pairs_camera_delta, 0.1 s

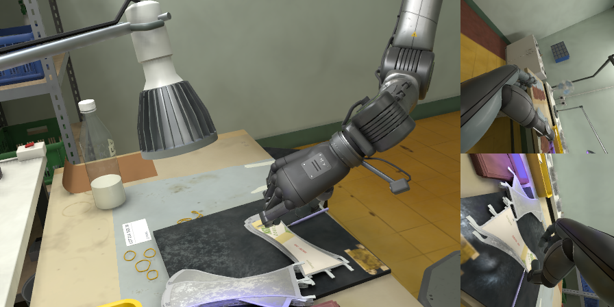R 101 119 829, -23 60 77, -87 23 -44, 20, tips 20 29 128, 20 83 129, 8 51 89, -12 48 79, -25 46 71. L 784 89 340, -100 -5 -2, 1 -60 80, 114, tips 18 13 147, 25 -124 148, 5 -124 149, -15 -125 145, -33 -123 122. Camera 1276, -12 -91 -39

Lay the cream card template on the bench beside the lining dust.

R: position x=-1 y=+4 z=-8 rotation rx=+0.4 ry=+0.1 rz=-0.4 grip=+1 thumb thumb_x=-1 thumb_y=+0 thumb_z=+1 middle middle_x=+0 middle_y=+1 middle_z=+0 ring ring_x=+0 ring_y=+0 ring_z=-1 little little_x=+1 little_y=+0 little_z=+0 | L: position x=+0 y=-1 z=+0 rotation rx=-0.1 ry=+0.0 rz=+0.0
